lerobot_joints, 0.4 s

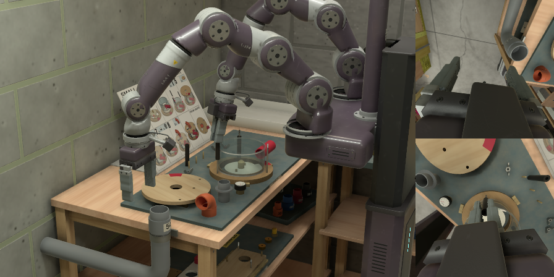R joints -22 28 31 96 27 17 -63, 433 -1 153, 11 19 -98, 87 -49 0, 14. L joints 43 44 9 87 0 40 -43, 398 504 179, 0 0 -100, 0 -100 0, 94. Torso joints 803. Base. Camera -494 1801 876, 44 -83 -34, -88 -47 0
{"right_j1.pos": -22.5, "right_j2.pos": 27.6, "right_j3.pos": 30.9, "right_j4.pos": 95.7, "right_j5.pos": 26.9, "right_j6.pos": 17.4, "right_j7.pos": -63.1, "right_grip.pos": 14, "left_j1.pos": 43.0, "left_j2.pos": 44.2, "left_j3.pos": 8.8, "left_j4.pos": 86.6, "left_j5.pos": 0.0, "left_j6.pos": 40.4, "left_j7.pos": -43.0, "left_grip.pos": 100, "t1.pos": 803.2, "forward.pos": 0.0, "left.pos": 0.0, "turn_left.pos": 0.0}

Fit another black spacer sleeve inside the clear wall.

{"right_j1.pos": -22.4, "right_j2.pos": 31.4, "right_j3.pos": 37.3, "right_j4.pos": 89.7, "right_j5.pos": 35.0, "right_j6.pos": 13.6, "right_j7.pos": -71.6, "right_grip.pos": 0, "left_j1.pos": 43.0, "left_j2.pos": 44.2, "left_j3.pos": 8.8, "left_j4.pos": 86.6, "left_j5.pos": 0.0, "left_j6.pos": 40.4, "left_j7.pos": -43.0, "left_grip.pos": 100, "t1.pos": 803.2, "forward.pos": -0.1, "left.pos": 0.1, "turn_left.pos": 0.0}
